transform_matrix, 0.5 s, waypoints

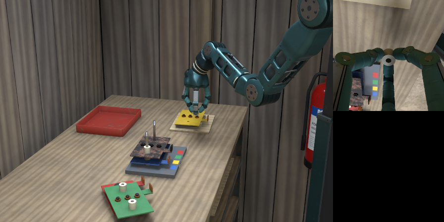R 125 -520 974, 0 0 -100, -42 91 0, 17, tips 0 -17 151, 15 8 151, -14 8 151. Base. Camera 1003 840 1555, -45 -82 -34, -87 49 0
matrix: -0.906 -0.423 0.005 0.125 -0.423 0.906 0.005 -0.520 -0.006 0.002 -1.000 0.974; gripper: 0.017; thumb: 0.000 -0.017 0.151; index: 0.015 0.008 0.151; middle: -0.014 0.008 0.151
base: 0.000 0.000 0.000

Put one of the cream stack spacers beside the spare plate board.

matrix: -0.908 -0.419 0.000 0.123 -0.419 0.908 -0.001 -0.520 0.000 -0.001 -1.000 0.901; gripper: 0.002; thumb: 0.000 -0.012 0.149; index: 0.009 0.005 0.148; middle: -0.008 0.005 0.148
